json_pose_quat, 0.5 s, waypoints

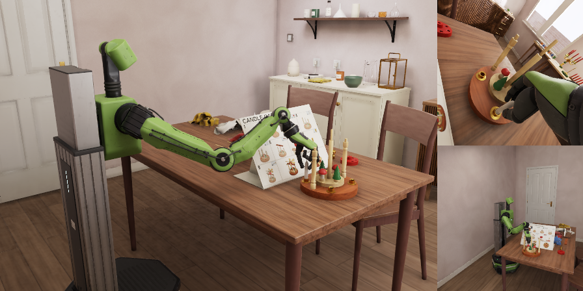R 604 -524 97, -5 -6 -100, 59 -81 2, 15, tips 16 30 124, 23 61 125, 7 59 125, -10 43 56. Base. Camera -583 -1589 672, 56 78 -30, 81 -59 -2
{"arm": {"position": [0.604, -0.524, 0.097], "rotation": [0.019, 0.950, 0.310, -0.032], "gripper": 0.015, "thumb": [0.016, 0.030, 0.124], "index": [0.023, 0.061, 0.125], "middle": [0.007, 0.059, 0.125], "ring": [-0.010, 0.043, 0.056]}, "base": [0.000, 0.000, 0.000]}

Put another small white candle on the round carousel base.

{"arm": {"gripper": 0.026, "thumb": [0.016, 0.026, 0.124], "index": [0.024, 0.067, 0.125], "middle": [0.007, 0.068, 0.125], "ring": [-0.010, 0.041, 0.065]}, "base": [0.000, 0.000, 0.001]}
